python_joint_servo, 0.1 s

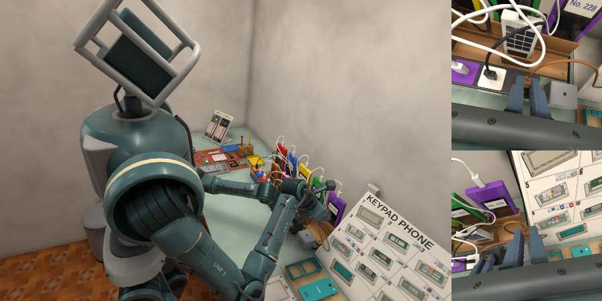R joints 29 14 -31 104 3 -83 33, 571 -135 992, 70 -1 -71, 0 -100 1, 11. L joints 25 -5 -43 80 -18 -70 48, 557 -14 884, 70 1 -72, 1 -100 0, 11. Torso joints 490. Base. Camera 53 -586 1584, 29 81 -51, 95 -32 3
right.servo_j([0.498, 0.245, -0.540, 1.814, 0.055, -1.455, 0.574])
right.gripper.move(0.011)
left.servo_j([0.442, -0.086, -0.749, 1.390, -0.307, -1.220, 0.831])
left.gripper.move(0.011)
torso.move(0.490)
base.move(0.000, 0.000, 0.000)

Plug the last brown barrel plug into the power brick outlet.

right.gripper.move(0.000)
left.servo_j([0.438, -0.085, -0.751, 1.393, -0.310, -1.220, 0.833])
left.gripper.move(0.026)
